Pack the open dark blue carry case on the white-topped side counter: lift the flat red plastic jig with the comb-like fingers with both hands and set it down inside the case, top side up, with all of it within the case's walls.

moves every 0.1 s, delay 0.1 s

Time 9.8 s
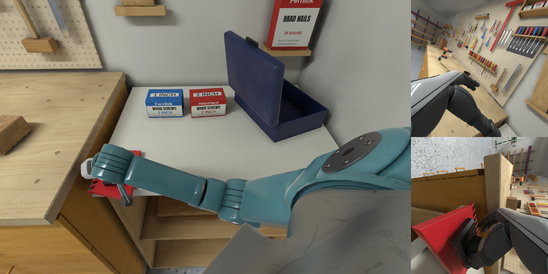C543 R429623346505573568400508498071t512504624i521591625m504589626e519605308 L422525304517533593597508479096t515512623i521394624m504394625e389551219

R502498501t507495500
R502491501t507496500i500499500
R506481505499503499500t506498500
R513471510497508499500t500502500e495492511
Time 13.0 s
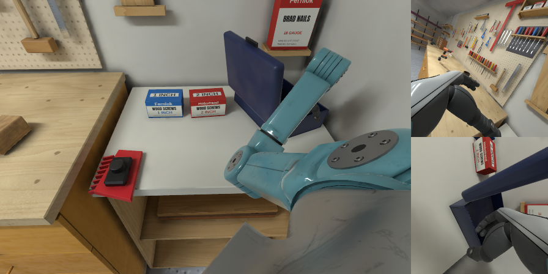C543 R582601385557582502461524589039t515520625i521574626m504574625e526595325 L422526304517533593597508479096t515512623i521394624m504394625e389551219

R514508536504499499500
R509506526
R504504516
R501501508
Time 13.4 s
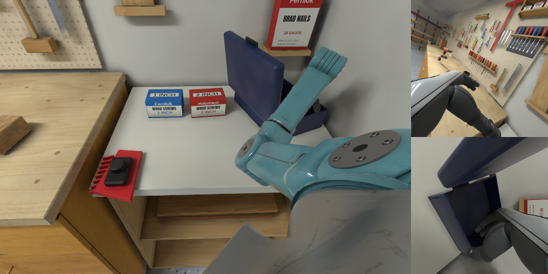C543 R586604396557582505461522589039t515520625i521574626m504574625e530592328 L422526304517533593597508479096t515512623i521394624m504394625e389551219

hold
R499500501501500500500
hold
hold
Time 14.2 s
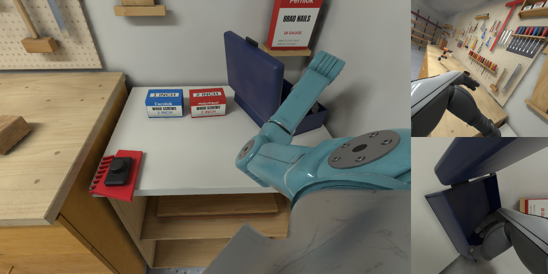C543 R586608397557582507461520590028t515526625i521569626m504567626e530594327 L422526304517533593597508479096t515512623i521394624m504394625e389551219

R500521499t500502500i500497500m500499500
R500518500t500511497i500493498m500496499
R500513500t500502500i500497500m500498500
R500508500t500508498i500494499m500497499
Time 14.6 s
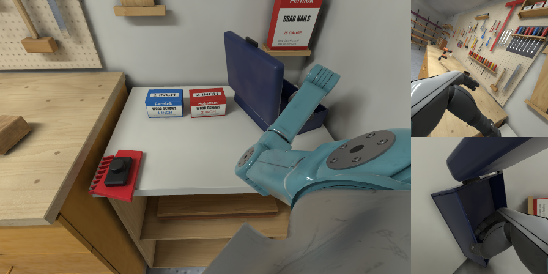C543 R587615397557582507461520590017t515531624i521562625m504564625e530596324 L422526304517533593597508479096t515512623i521394624m504394625e389551219

Rt502518494i499489496m500494498
Rt500499500i500501500m500500501
R499501501501499500500t500496501i500502502m500499501
Ri501503503m500497501
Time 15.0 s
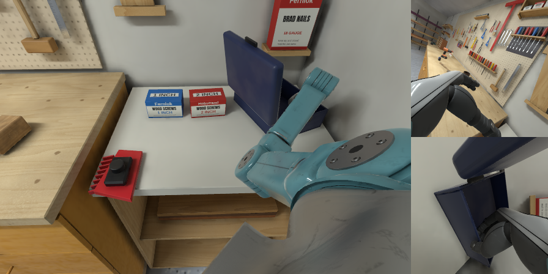C543 R586616397557582507460519590014t515532624i521560625m504562625e530597324 L422525304517533593597508479096t515512623i521394624m504394625e389551219

R500500501500500500500i500497501m500495500
Ri500494500m500495500
Ri500493500m500495500
Ri500493500m500495500
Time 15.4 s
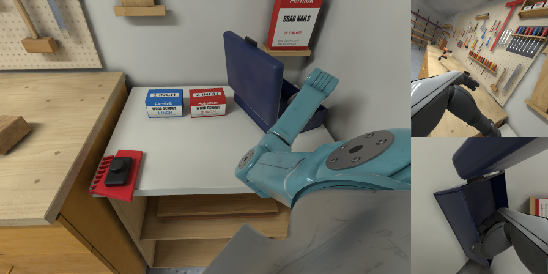C543 R586616397557582507460519590012t515529624i521556626m504556625e530597324 L422525304517533593597508479096t515512623i521394624m504394625e389551219

Rm500495500
Rt501512497i499492496m500497498
R500500499t503527491i498484492m500493496
Rt505538482i498476486m501490493
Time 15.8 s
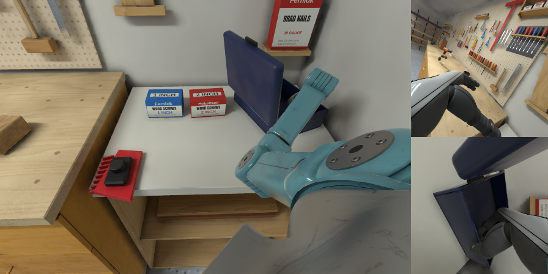C543 R586616397557582507460519590002t516534624i522551625m504550624e530597323 L422526304517533593597508479096t515512623i521394624m504394625e389551219

Rt505538480i497473484m501489494e495497503
R499500500t504538480i495472484m501489494e484488509
Re474479515
Re472473518
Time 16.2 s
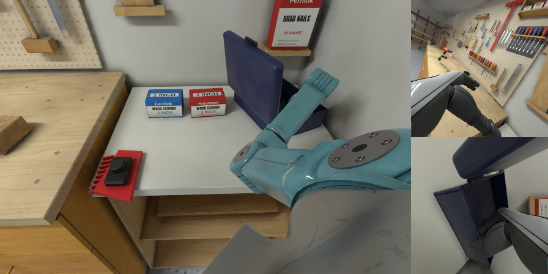C543 R586617397556582508460519590000t515535624i521550625m502549623e524592327 L422526304517533593597508479096t515512623i521394624m504394625e389551219

Rt505538479e474470518
Re477467517
Re480464517
R500500500e484462517
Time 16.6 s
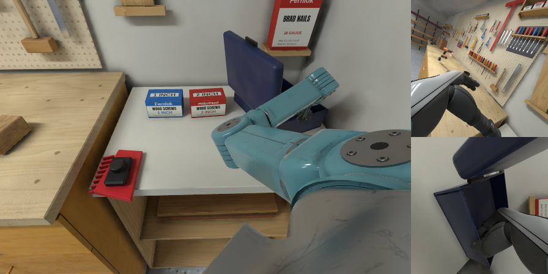C543 R586616397556582508460519590000t515535624i521550625m502549623e514578334 L422525304517533593597508479096t515512623i521394624m504394625e389551219

Re488460516
Re492459515
Re495458513
Re500457512
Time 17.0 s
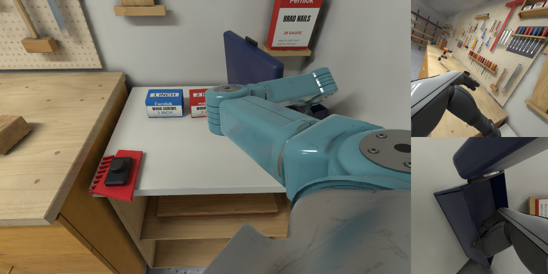C543 R586616397556582508460519590000t515535623i521550625m502549623e510561341 L422525304517533593597508479096t515512623i521394624m504394625e389551219

Re504457511
Re509459510
Re512458508
R500500498e511468505
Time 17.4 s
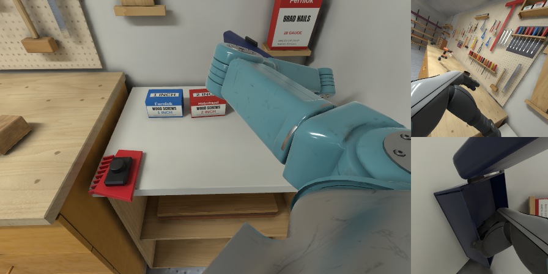C543 R587616397557582508460519590000t515535623i521550625m502549623e514543345 L422526304517533593597508479096t515512623i521394624m504394625e389551219

R501500494499501500500e503486501
R502500488499503500500e497499499
R504501481499504500500t504538480i497471483
R507501472500506499500
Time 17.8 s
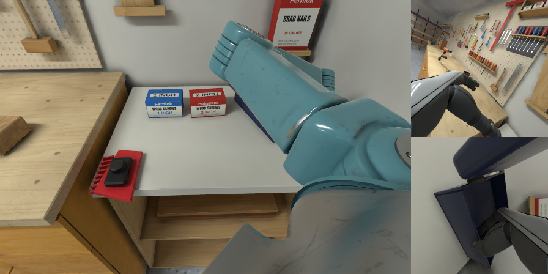C543 R586616394556582507462519591000t515536623i521551626m502549624e514539345 L422526304517533593597508479096t515512623i521394624m504394625e389552219

R509501464500507499500
R509501459499509500500t504537480i497470482m503488493
R507501457499510500500
R503501456499511499500e489500495
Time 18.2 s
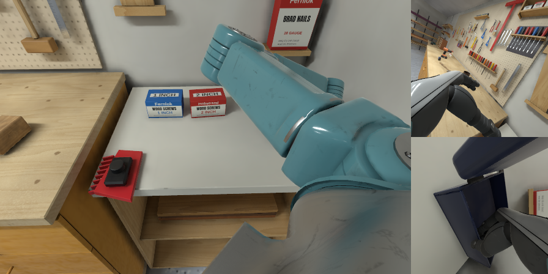C543 R589616379557582501472518594000t515536623i521551626m505550624e509540343 L422526304517533593597508479096t515512623i521394624m504394625e389552219

R499501455499512499500
R493501456499513500500
R487501459498515500500e480489489
R479502465498516500500e475484485
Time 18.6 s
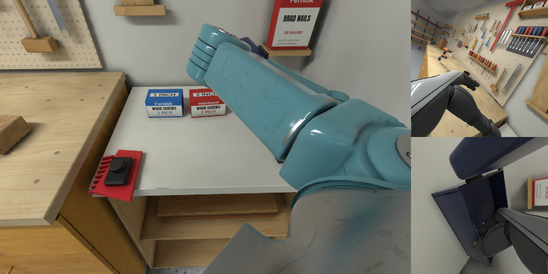C543 R585616362556582491490518598000t515536623i521551626m506550624e502537339 L422525304517533593597508479096t515512623i521394624m504394625e389551219

R471501471499517500500e472483480
R465501477499518500500e470478476
R461501484499518500500
R459501491499518500500
